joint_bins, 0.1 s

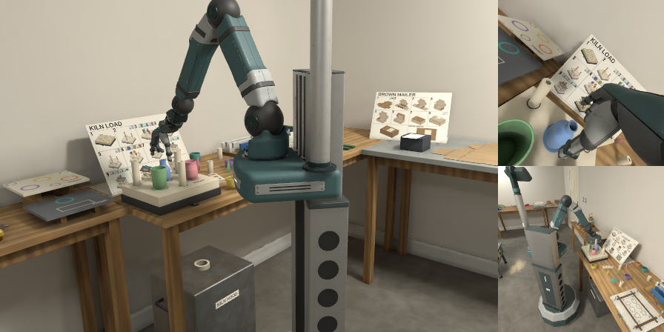R joints 48 20 128 -10 1, 402 -363 962, 6 -5 -100, 65 -76 8, 66, tips 15 -4 125, 18 100 125, 5 54 105. Torso joints 650. Base. Camera 226 1244 1326, -9 -96 -25, -99 10 -3

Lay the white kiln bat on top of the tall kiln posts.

128 128 128 128 128 188 128 128 128 128 128 128 128 128 128 128 128 128 128
